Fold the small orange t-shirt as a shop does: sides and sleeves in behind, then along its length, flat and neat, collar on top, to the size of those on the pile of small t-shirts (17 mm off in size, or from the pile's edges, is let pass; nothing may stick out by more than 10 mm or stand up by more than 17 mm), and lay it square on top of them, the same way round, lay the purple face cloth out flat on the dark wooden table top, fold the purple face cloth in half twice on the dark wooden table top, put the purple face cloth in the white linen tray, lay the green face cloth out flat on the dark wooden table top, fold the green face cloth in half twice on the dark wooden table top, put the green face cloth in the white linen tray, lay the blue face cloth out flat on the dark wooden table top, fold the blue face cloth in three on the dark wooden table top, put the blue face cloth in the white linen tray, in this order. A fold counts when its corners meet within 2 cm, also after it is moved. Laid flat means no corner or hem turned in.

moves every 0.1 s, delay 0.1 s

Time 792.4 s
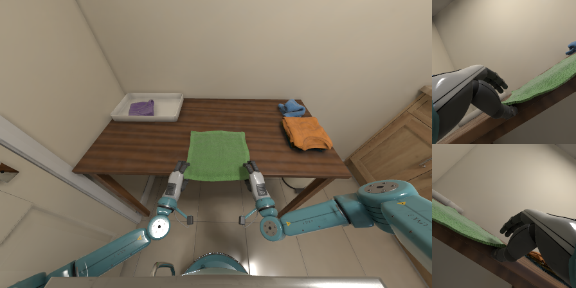C548 R532632327481556580502418558040t515519625i521573625m504576625e598582275 L470632328522557579499582442044t515484625i521424626m504425625e402603235 E500549

R500502498t500504500i500495500m500495500 L500502498t500494500i500506500m500505500
R500503498t500504500i500495500m500495500 L500503498t500495500i500506500m500505500
R500503498t500507500i500495500m500493500 L500503498t500494500i500506500m500505500
R500503497t500505500i500495500 L500502497t500496500i500506500m500505500
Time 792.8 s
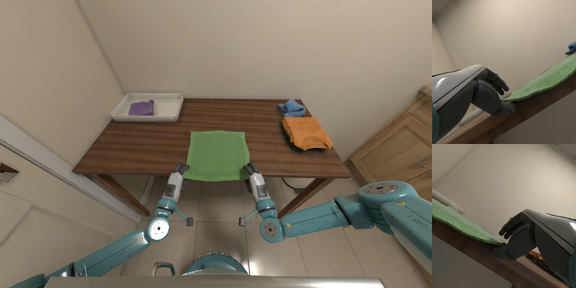C548 R532632326481556580501418558031t515523625i521568625m504570625e598582275 L470632327522557580499582442031t515477625i521431626m504431625e402603235 E500549

R500502497t500507500i500495500m500495500 L500502497t500493500i500506500m500505500
R500502497i500495500m500495500 L500502497i500506500m500505500
R500502498t500505500i500495500m500495500 L500503498t500495500i500506500m500505500
R500502498t500505500i500495500m500495500 L501502498t500495500i500506500m500505500
